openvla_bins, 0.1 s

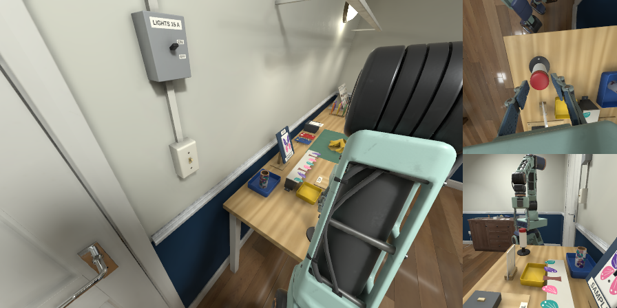R 372 210 600, 0 83 56, -87 -28 40, 57. Base. Camera 686, 0 -83 -56

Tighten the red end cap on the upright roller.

128 127 127 128 129 128 106 128 128 128
